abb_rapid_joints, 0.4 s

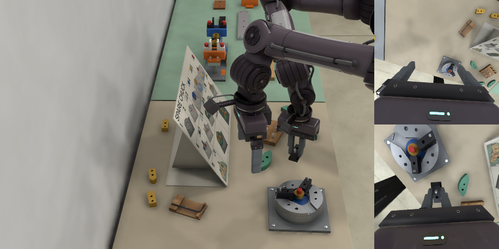R joints 81 46 -110 129 -72 -22 -61, 298 -157 129, 0 0 -100, 78 -63 0, 18. L joints 124 19 -116 92 -75 31 159, 506 80 367, 0 0 -100, 0 -100 0, 110. Torso joints 889. Base. Camera 757 979 1161, -10 -79 -61, -98 16 -5
T_ROB_R: MoveAbsJ [80.8,46.4,-110.4,128.7,-72.4,-21.9,-61.0], vmax, fine, tool0;
T_ROB_R: g_MoveTo 17.8;
T_ROB_L: MoveAbsJ [123.7,19.0,-115.9,91.5,-75.5,31.1,159.2], vmax, fine, tool0;
T_ROB_L: g_MoveTo 110.0;
Set_torso [889.2];
Set_base [0.0,0.0,0.0];

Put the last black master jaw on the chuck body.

T_ROB_R: MoveAbsJ [86.1,26.6,-112.4,122.8,-71.0,-15.9,-75.4], vmax, fine, tool0;
T_ROB_R: g_MoveTo 0.0;
T_ROB_L: MoveAbsJ [123.8,19.1,-115.8,91.6,-75.5,31.1,159.3], vmax, fine, tool0;
Set_base [-0.2,0.0,0.0];
